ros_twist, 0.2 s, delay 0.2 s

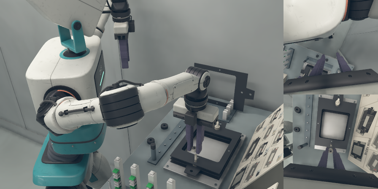R 455 -190 101, 0 0 -100, 86 -51 0, 19. L 225 120 269, 0 0 -100, 0 100 0, 48. Base. Camera 348 -1000 828, -5 84 -53, 100 2 -6

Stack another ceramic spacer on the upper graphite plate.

right_twist: {linear: {x: 0.007, y: 0.018, z: -0.021}, angular: {x: -0.09, y: -0.15, z: 0.00}}
right_gripper: {position: 0.010}
left_twist: {linear: {x: 0.000, y: 0.000, z: 0.000}, angular: {x: 0.00, y: 0.00, z: 0.00}}
left_gripper: {position: 0.048}
cmd_vel: {linear: {x: 0.000, y: 0.000}, angular: {z: 0.00}}
